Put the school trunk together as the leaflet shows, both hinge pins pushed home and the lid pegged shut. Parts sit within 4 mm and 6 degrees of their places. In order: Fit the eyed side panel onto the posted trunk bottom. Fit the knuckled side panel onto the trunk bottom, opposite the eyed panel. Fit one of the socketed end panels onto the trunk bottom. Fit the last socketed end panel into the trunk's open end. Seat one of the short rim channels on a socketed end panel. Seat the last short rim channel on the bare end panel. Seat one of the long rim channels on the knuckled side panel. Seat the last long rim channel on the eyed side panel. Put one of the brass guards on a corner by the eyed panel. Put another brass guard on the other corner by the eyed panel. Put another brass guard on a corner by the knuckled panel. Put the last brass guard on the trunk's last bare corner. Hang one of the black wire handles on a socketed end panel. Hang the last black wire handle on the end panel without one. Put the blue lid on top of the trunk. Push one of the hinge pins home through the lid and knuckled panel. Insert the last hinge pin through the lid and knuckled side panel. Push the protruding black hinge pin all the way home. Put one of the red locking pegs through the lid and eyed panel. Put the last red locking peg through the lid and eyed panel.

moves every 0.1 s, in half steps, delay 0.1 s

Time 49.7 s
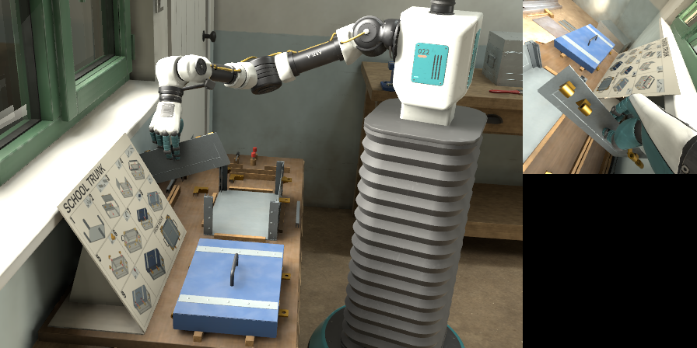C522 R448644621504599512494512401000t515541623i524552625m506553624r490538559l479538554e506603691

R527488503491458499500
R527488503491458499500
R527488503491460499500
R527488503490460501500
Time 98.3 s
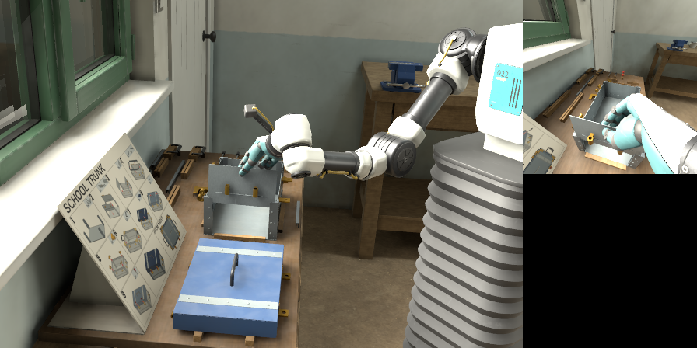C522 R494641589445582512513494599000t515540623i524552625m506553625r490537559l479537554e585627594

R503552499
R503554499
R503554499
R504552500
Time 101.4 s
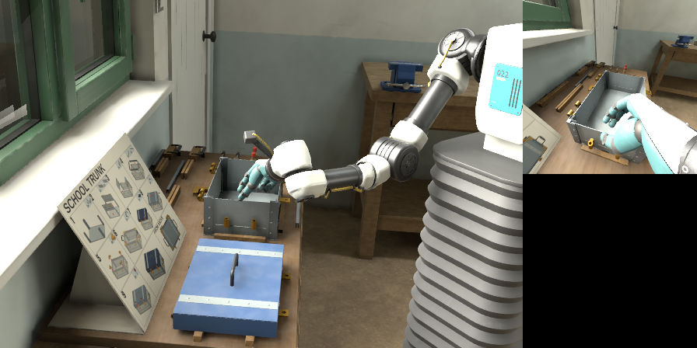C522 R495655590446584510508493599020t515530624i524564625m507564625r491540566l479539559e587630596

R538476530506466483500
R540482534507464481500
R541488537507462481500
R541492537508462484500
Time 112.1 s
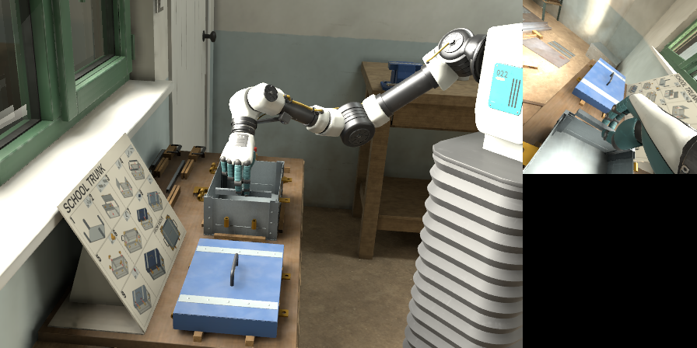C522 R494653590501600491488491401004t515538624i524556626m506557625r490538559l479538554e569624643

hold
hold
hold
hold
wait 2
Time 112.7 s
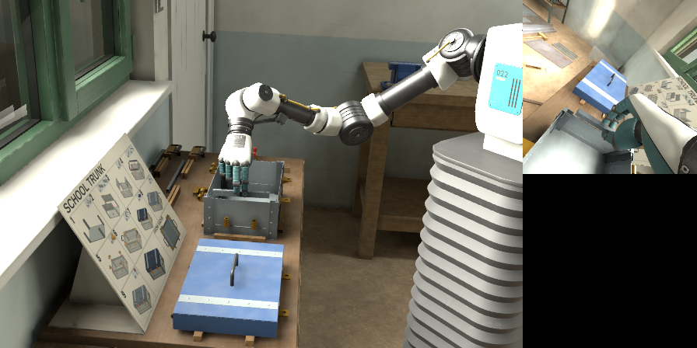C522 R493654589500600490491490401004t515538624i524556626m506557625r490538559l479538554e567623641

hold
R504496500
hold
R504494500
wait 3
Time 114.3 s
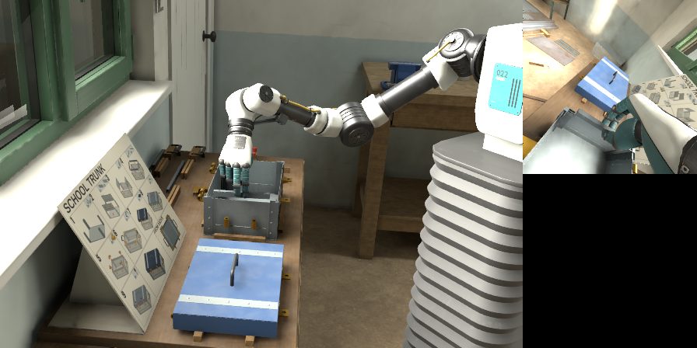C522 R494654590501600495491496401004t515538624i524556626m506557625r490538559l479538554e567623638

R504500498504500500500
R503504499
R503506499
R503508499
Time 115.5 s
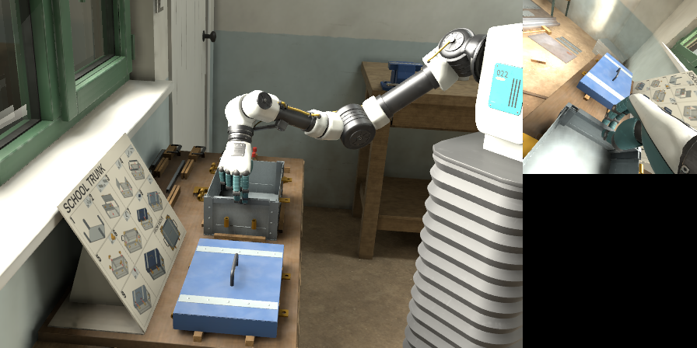C522 R494659589501600497491497400004t515538624i524556626m506557625r490538559l479538554e568624637

R504502500
hold
hold
hold
hold
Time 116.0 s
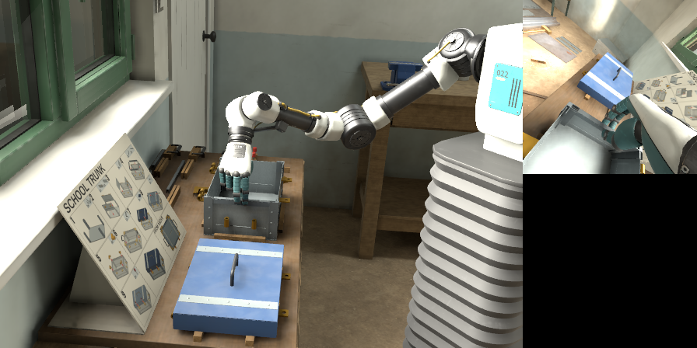C522 R494659589501600497491497400004t515538624i524556626m506557625r490538559l479538554e568624637

hold
R503496499t501508498i499496499m500497499
Rt499500500i500499500m500499500
R503494499t500498500i500502500m500502500
Rt500496500i500504500m500504500
R503494499t501493500i500508500m500508500r500500502l500500501
R503490499i500507499m500506500l500500502
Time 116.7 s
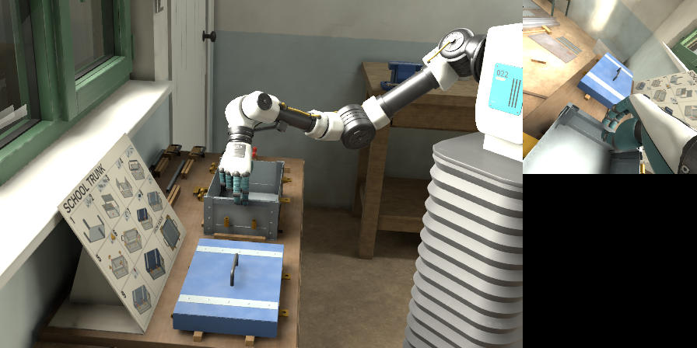C522 R494659589501600497491497400009t515535625i524558626m506559625r490538559l479538554e568624637

R503478499i500504499m500503500r500501505l500501504
R503466499t500499499r500501503
R503462499l500501503
R503466499i500499500r500501501l500500502
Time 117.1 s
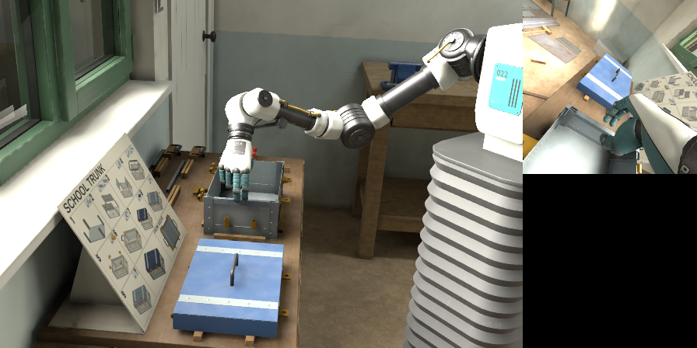C522 R494656589501600497491497400020t515529625i524564625m506564625r490539563l479539557e568623637

R503476499r500501501
Rr500501501
Rr500501502
hold
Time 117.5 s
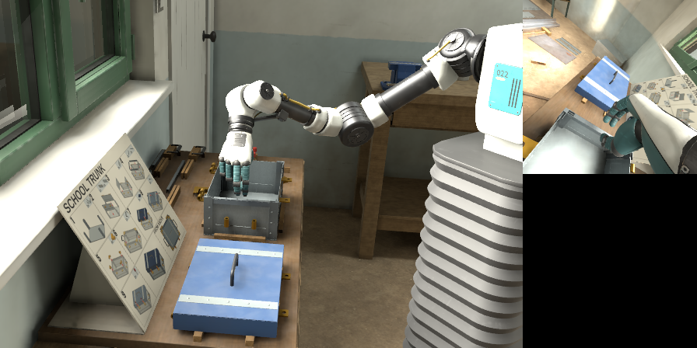C522 R494652589501600497491497400019t515530624i524564625m506564625r490540565l479539559e567622637

hold
Rt500499501i500502501m500499500
Rt499490503i499513503m499493496
Rt499476502i497527502m499482477
Rt500465500i494534499m500480461
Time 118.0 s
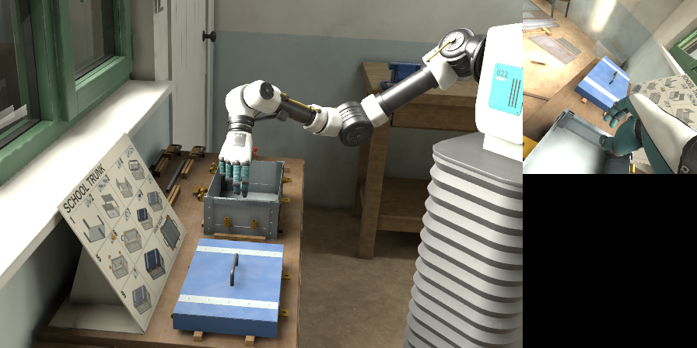C522 R494652589501600497491497400027t515524626i523571627m505560622r490540566l479539559e567622637

Rt501468497i495529496m501489458
Ri495516496m501497476
Rm501499491
Ri498502499m500500496
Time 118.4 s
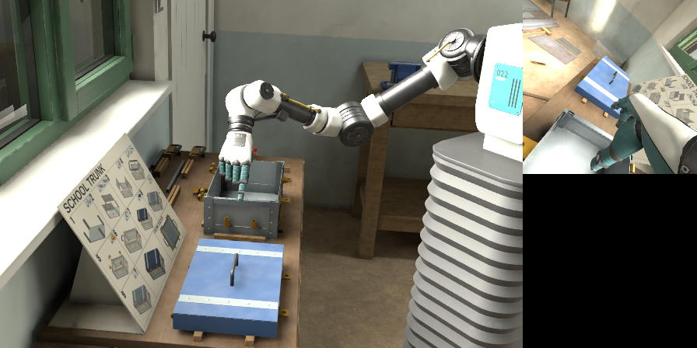C522 R494652589501600497491497400070t515489624i517605624m506543578r490540566l479539559e567622637

hold
R495494504499506502500t500516501i499489501m500501497
R482492510497514505500i499483501
R467490515496524510500t500514501i500484501
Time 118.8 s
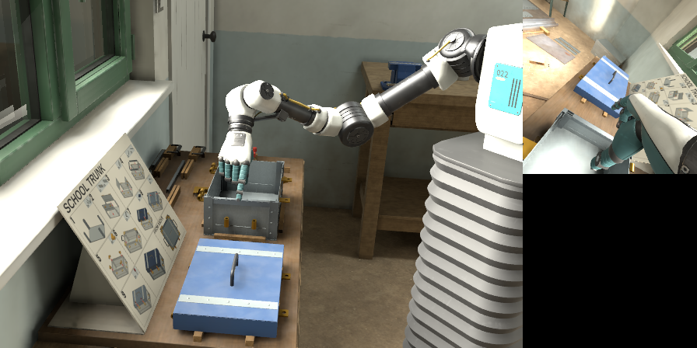C522 R493652590501600497489497401060t515496624i515599625m506543575r490540566l479539559e567622637

R458490519494532513500t500512500i500487500
R451490521494538513500t500513500i500486500
R449490525492540514500t500513500i500487500
R449488525492540514500t500511500i500488500
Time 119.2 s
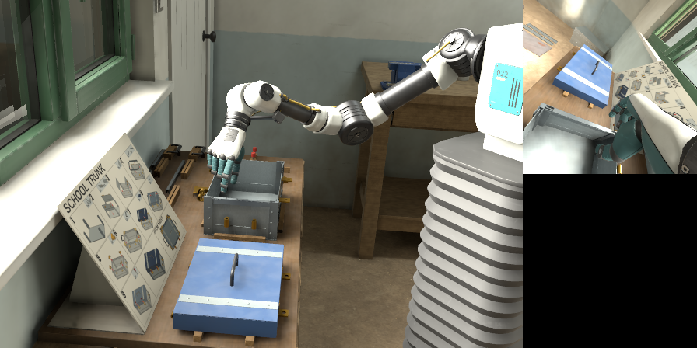C522 R483651594491599493465491407031t515515625i515577625m506544574r490540566l479539559e567622642

R449488525492540514500t500509500i500488500
R453488523493538512500t500508500i500490500
R460490520494534510500t500509500i500495500
R466490517495528508500t500504500i500497500
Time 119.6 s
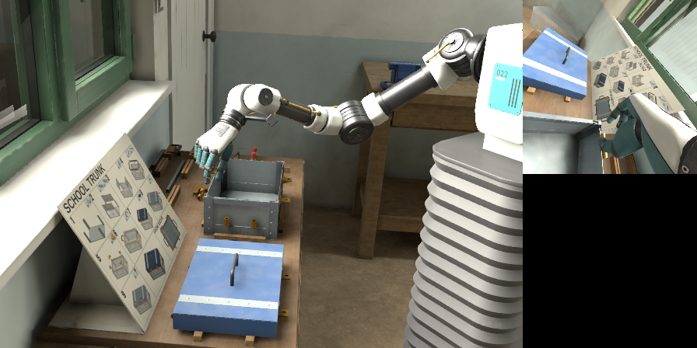C522 R474649598483598492446484417016t515524625i515566625m506543574r490540566l479539559e568623643

R475492513496520507500i500499500
R486492508497514505500t500508498i501490498m500500499r500500499l500500499
Rt500501500i500499500m499500500r500500501l501500500
R500496500499502502500t500509498i501492498m500500499r500500499l500500499
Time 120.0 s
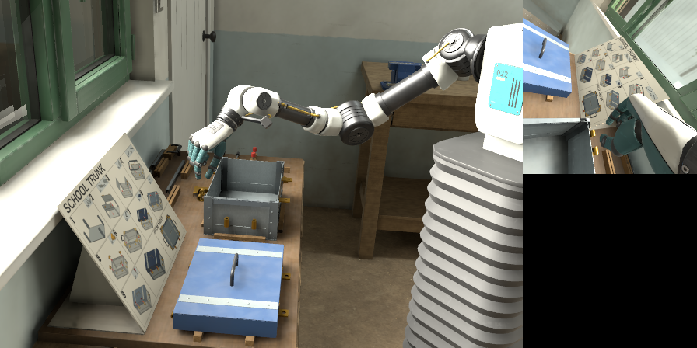C522 R469648600479597491437479425007t515531624i516561625m506543574r490540565l478539559e568623643

Rt500498501i499505501m500500501r500500501l500500501
R503496499i499504501
B500499499
B504493492
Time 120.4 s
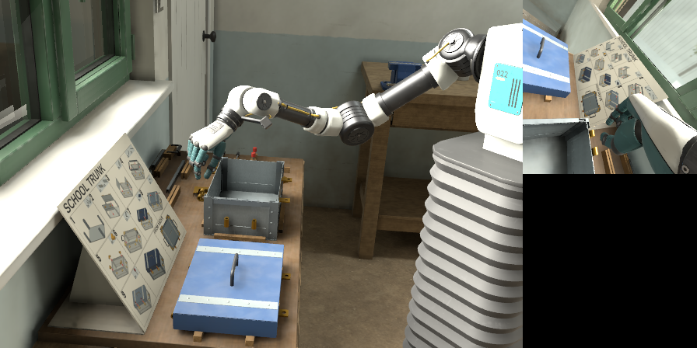C522 R468648600478597491437479426008t515530625i515563625m506543575r490540566l478539560e568623643

Rt500499500 B510482479
B516469464
B520457451
B524448441
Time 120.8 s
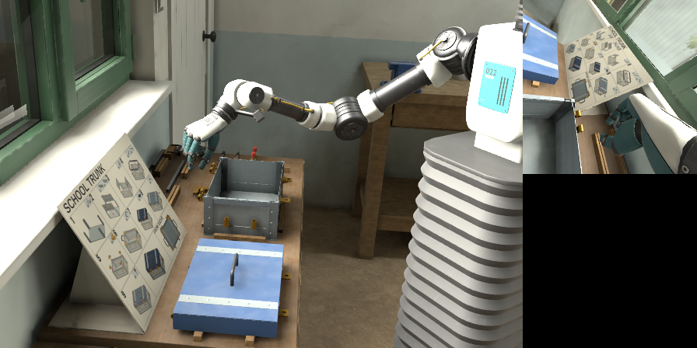C522 R461648619477597493431479430009t515529625i515564626m506544575r490540566l478539560e564623652

B526445438
B526445437
B521448439
B518456449
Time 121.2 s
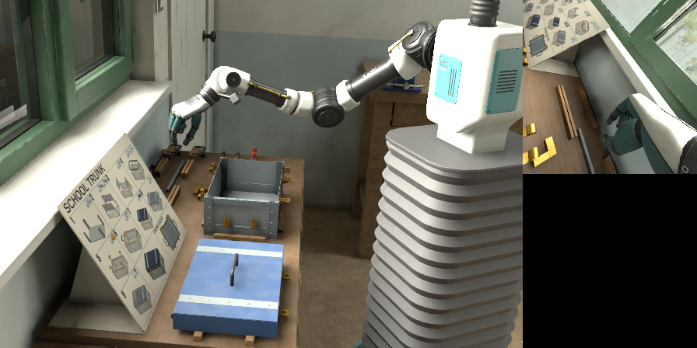C522 R445649667477597497420479444010t515529625i515564626m506544575r490540566l478539560e554623680

B515467462
B510481478
hold
hold
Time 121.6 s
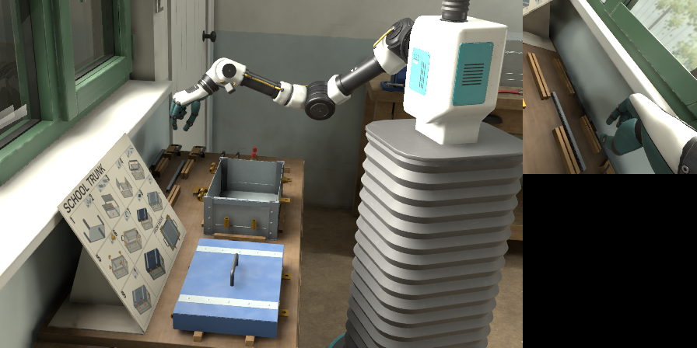C522 R442649696476597499415478452010t515529625i515564626m506544575r490540566l478539560e552624701

hold
hold
hold
hold
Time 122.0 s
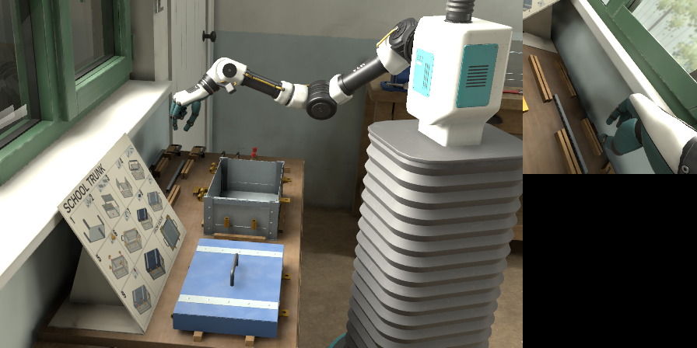C522 R443648694476597499415479452010t515529625i515564626m506544575r490540566l478539560e551623701

hold
hold
hold
hold
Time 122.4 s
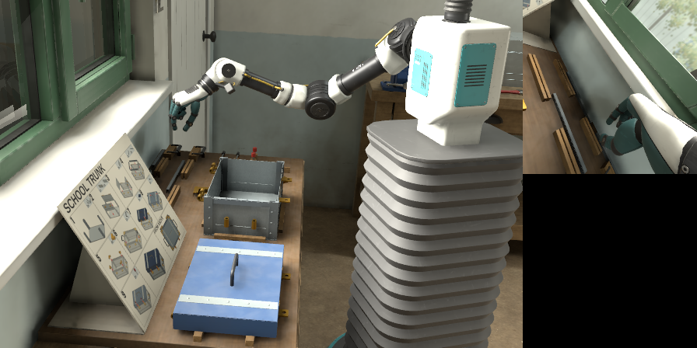C522 R442648694476597499415479452010t515529625i515564626m506544575r490540566l478539560e551623701

hold
hold
R503504499e499506502
R504522498e498524503
R504542498e498542503
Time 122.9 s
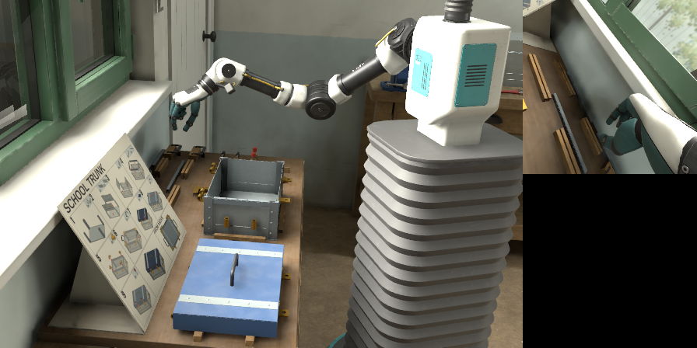C522 R442649694476597499415479452010t515529625i515564626m506544575r490540566l478539560e551624701

R503550499e498552503
R501544498500500500500e497550508
R503532499e496548510
Re497530508
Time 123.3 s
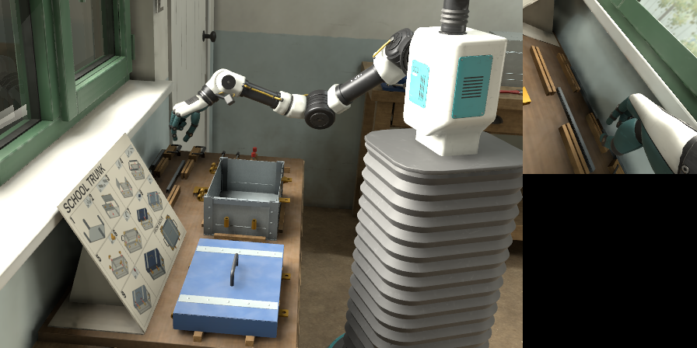C522 R442659694477597499415479452010t515529625i515564626m506544575r490540566l478539560e551635702

hold
hold
R504496498
hold
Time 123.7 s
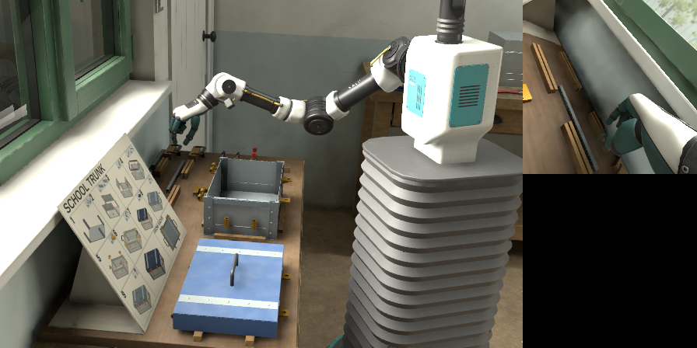C522 R442660694476597499415479452010t515529625i515564626m506544575r490540566l478539560e551636702

hold
R489504510498510503500
R479508522496520507500
R468514532495532508500
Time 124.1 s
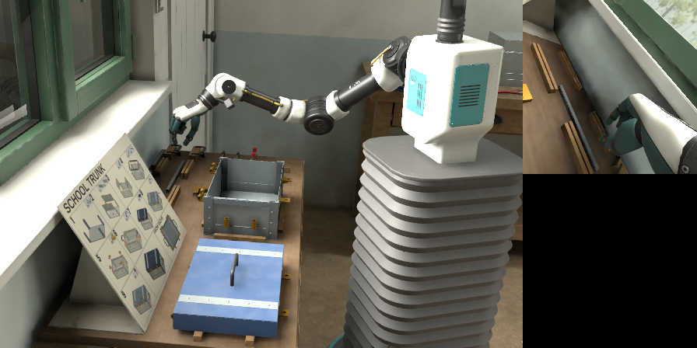C522 R442661695476597499414479453010t515529625i515564626m506544575r490540566l478539560e551636702

R464516539495536511500
R461518539494538513500
R461520544493540512500
R462520542491540511500
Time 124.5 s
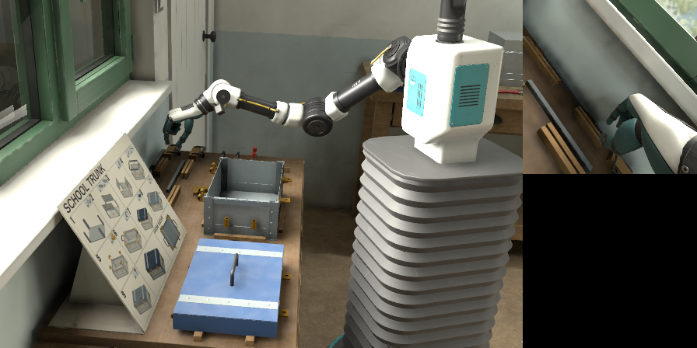C522 R434664702470595501408471474010t515529625i515564626m506544575r490540566l478539560e549637699

R464518543493538512500
R468516539493534512500
R473512532494530510500
R480508525495524508500
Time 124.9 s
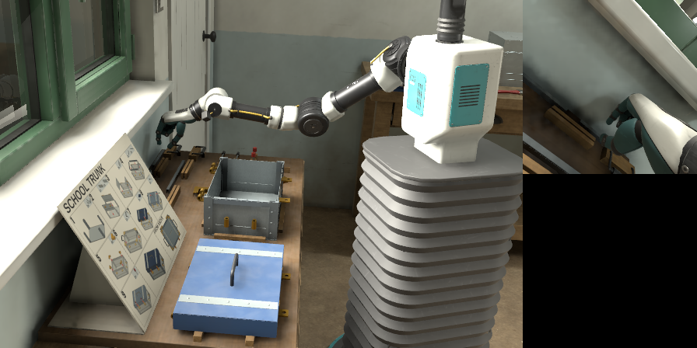C522 R427668710464593504407464499010t515529625i515564626m506544575r490540566l478539560e545635694

R488504516497516505500
R495500508498508503500
R501498503499504502500
hold
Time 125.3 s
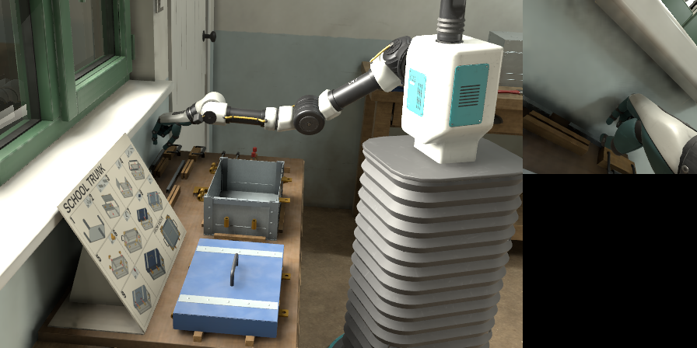C522 R423670714461592505408461511010t515529625i515564626m506544575r490540566l478539560e542633691

hold
hold
R507516504t500497500i500504500
R509534508500498500500
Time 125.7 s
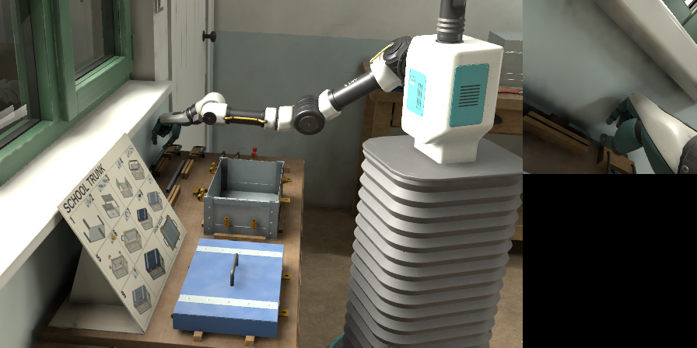C522 R423670715461592505409461512010t515529625i515564626m506544575r490540566l478539560e542633691

R510542506t500497500
R506530501
R504514498
hold
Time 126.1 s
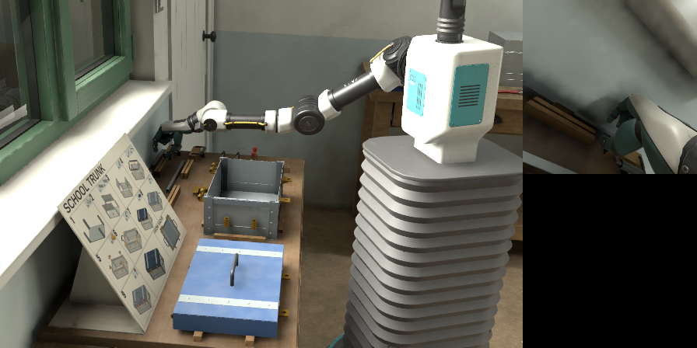C522 R424678716461592504409461511015t515526625i515568626m506544575r490540566l478539560e542633691

R504496498
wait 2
R503466499
R503432499
R503400499
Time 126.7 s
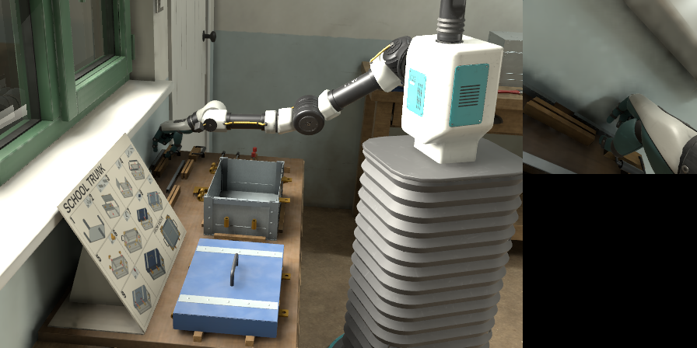C522 R424675716461592504409461511015t515526625i515568626m506544575r490540566l478539560e542633691

R504390498
R504384498
R503386499
R503398499
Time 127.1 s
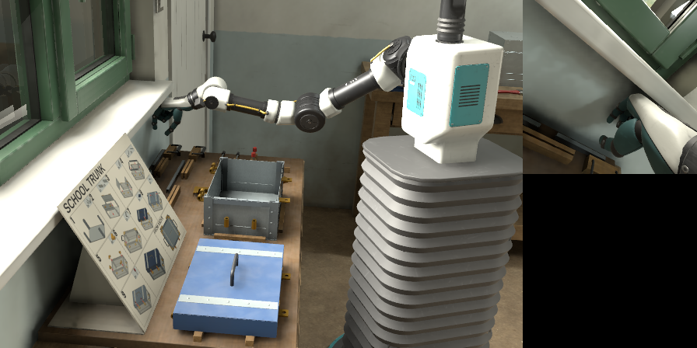C522 R424657716462592505408462511015t515526625i515568626m506544575r490540566l478539560e543632695

R498382499
R497366501
R513486494502500501500t500501500i500499500
hold
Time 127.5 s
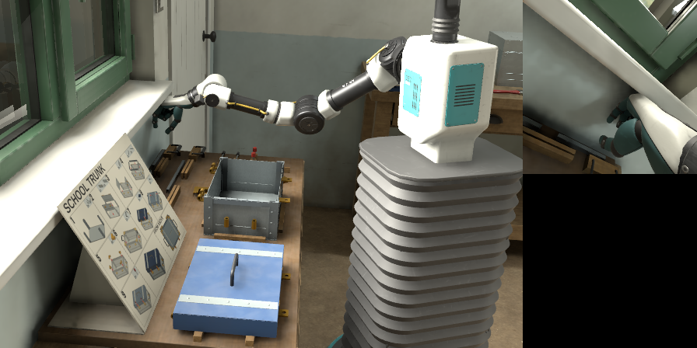C522 R424657715462592503408462512015t515526625i515567626m506544575r490540566l478539560e545634697

R515486495
hold
hold
hold
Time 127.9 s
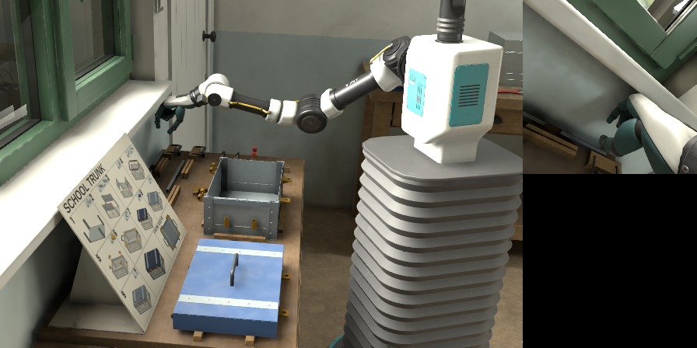C522 R426656715463593503408463512014t515527625i515567626m506543575r490540566l478539560e545633696

R500490500
R503492499
R504494498
R506496499
R506498499
hold
R506502499
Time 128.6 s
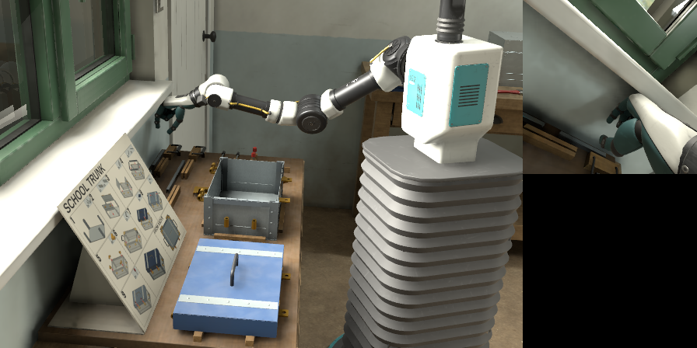C522 R426656715463593504408462512014t515527625i515567626m506543575r490540566l478539560e545634696

R506508499
R506514499
R507516497
R506510499
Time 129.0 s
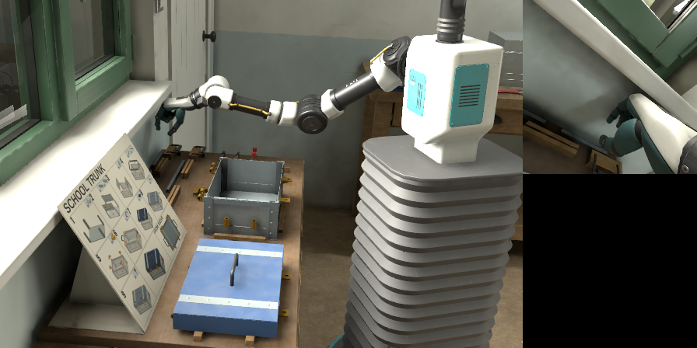C522 R427658715463593504408463512014t515527625i515567626m506543575r490540566l478539560e545634696

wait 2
R504496498
hold
Rt500502500i500499500
R500492500501498503500t501508498i501492498m500500499r500500499l501500499
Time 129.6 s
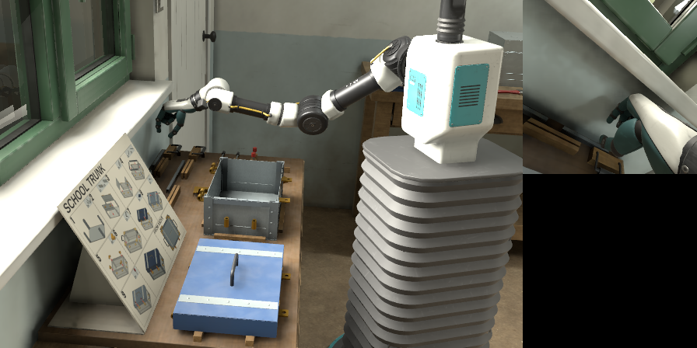C522 R427660715464593504408463512013t515527625i515567626m506543575r490540566l478539560e545634696

R496494500500496504500t500502500i500498500
R487516502500496507500t501509498i501491498m500500498r500500498
R482544503500496507500t499498500i499502500m500500501r500500501
R483554501501498506500t499498500i499502500m500500501r500500501l500500501
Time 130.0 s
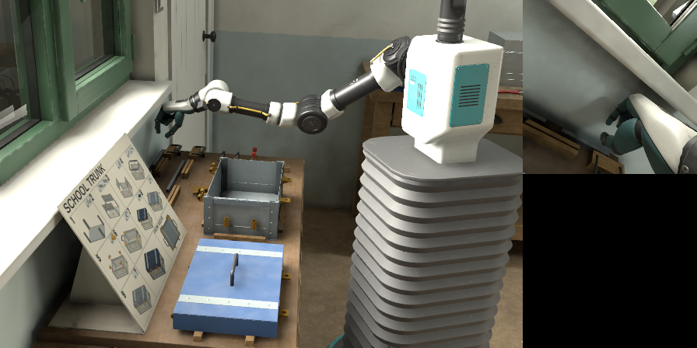C522 R425662715461592503409460510003t516533624i516560624m506543573r490540565l479539559e545634696

R486540500501498506500t499495501i499505501
R491520499
hold
R503496499502500501500
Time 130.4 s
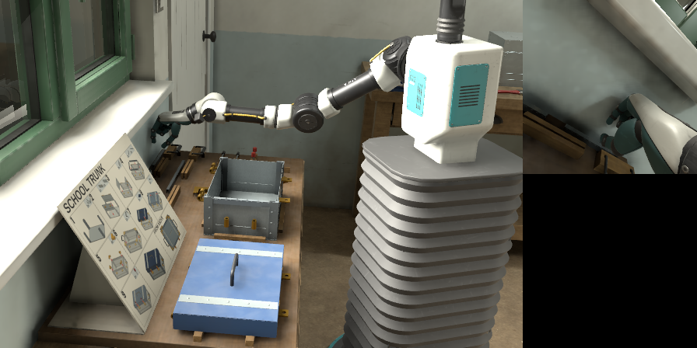C522 R422670716458591503410458508009t515529624i515564625m506544575r490540566l479539560e542632692

R504496498
hold
hold
hold
hold
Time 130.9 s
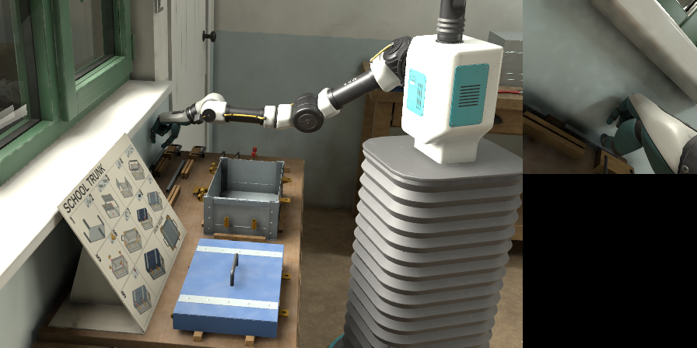C522 R422670716458591503410458508010t515529624i515564625m506544575r490540566l479539560e541632692

hold
R506494499
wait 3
R506516499t500501500
R506536499t501509498i501493498m500500499r500500499l500500499
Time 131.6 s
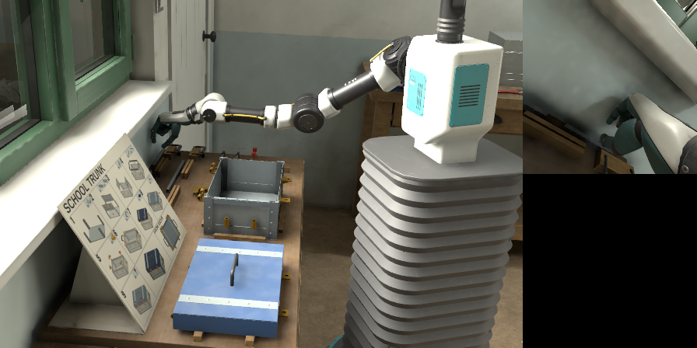C522 R422670716458591503410458508010t515529624i515564625m506544575r490540566l479539560e541632692

R506544499t500502500i500498500m500500499
R504530498t501511497i501490497m500500498r500500498
R504516498t502520492i503481492m500500497r500500497l500500498
Rt500503499i500498499m500500501r500500501l500501500
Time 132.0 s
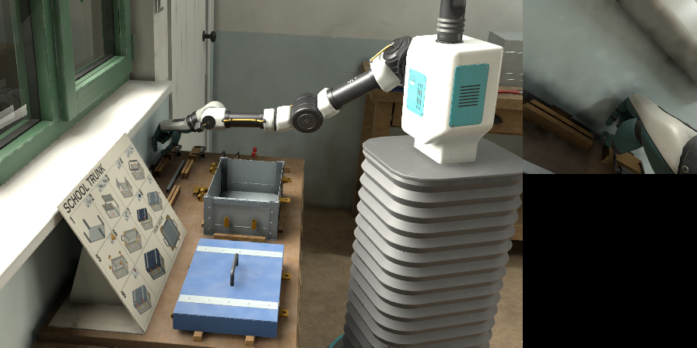C522 R422677716458591503410458508002t515534623i516560624m506544573r490540565l479539559e540631691

Rt499490503i498509504l500500501
hold
Ri499506502
R504502498
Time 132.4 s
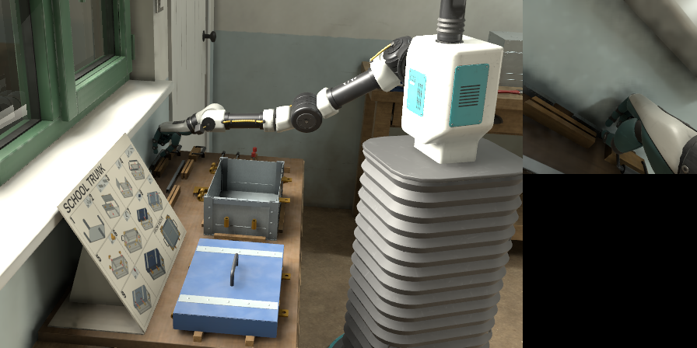C522 R422678716458591503410458508005t515532624i515561626m506544574r490540566l479539559e540631690

R503518499
R503524499
R504514498
hold
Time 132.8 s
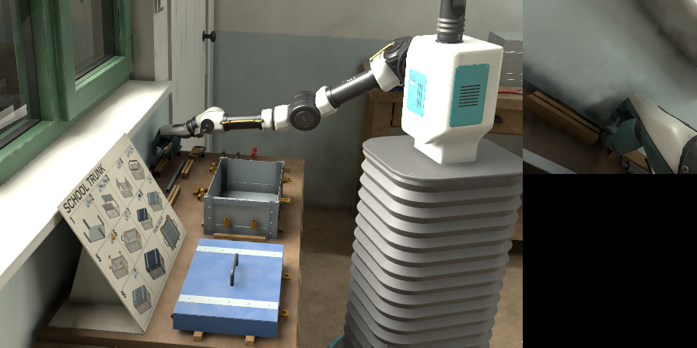C522 R422682716458591503410458508006t515532624i515562625m506544574r490540566l479539560e538629689

hold
hold
Rt500503501i500495500
hold
Rt500504500i501495500
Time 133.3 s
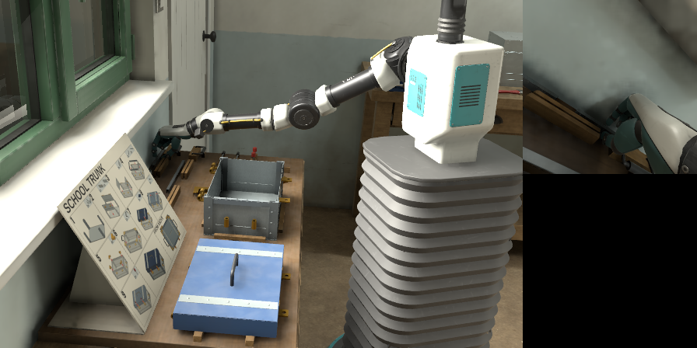C522 R422682716458591503410458508004t515533624i515561625m506544574r490540566l479539560e537628689

Rt500505500i500499500
Rt500503499i500496499
Rt501508497i502490496m500500497r500500498l500500498
Rt502513495i503484494r500500497l501500497
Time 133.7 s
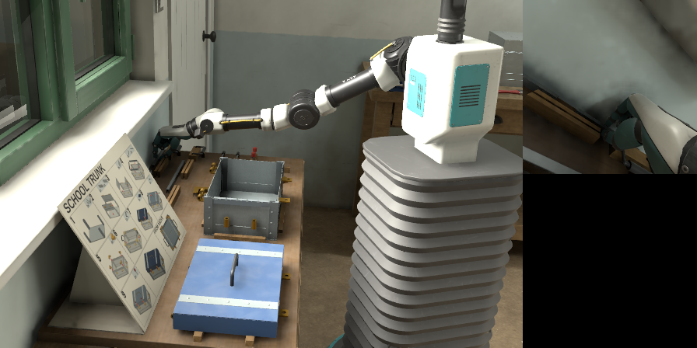C522 R422682716458591503410458508000t515537625i516559626m506544574r490540566l479539560e537628689

Rt502514495i503484494m500500497
Rm500500497r500500497l501501497
Rm500500497r500500497
Rm500500497l500500498
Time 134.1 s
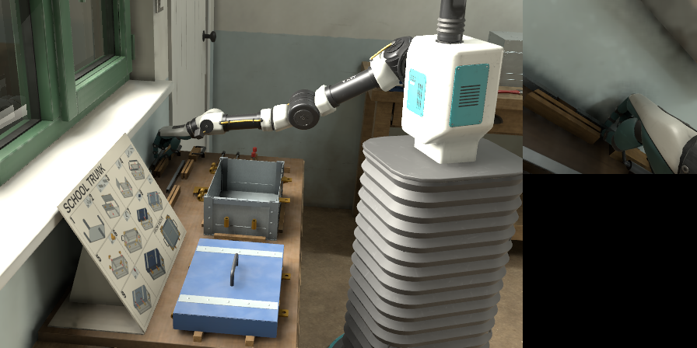C522 R422682716458591503410458508000t515538624i517557625m507544571r490540563l479539556e537628689

Rm500500497r500500497l500500498
hold
Rm500500497r500501497l500501498
R504496498t502517494i502483493m500500497l500501498
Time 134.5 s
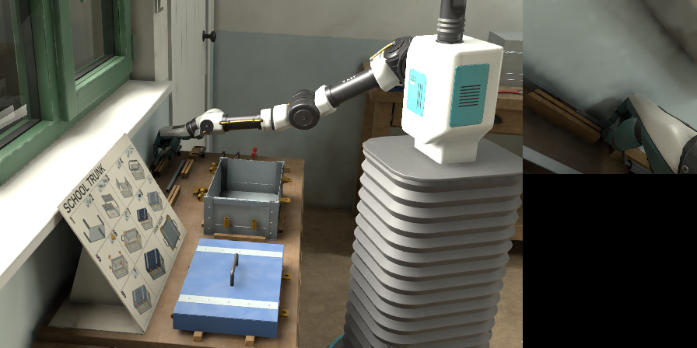C522 R422682716458591503410458508000t515538624i517556625m507544567r491540560l479540554e538628689

R504494498t503518493i503482492m500500497
R504492498m500501498r499501498l500501499
R504490498m500501498l500501499
R504488498i501482492
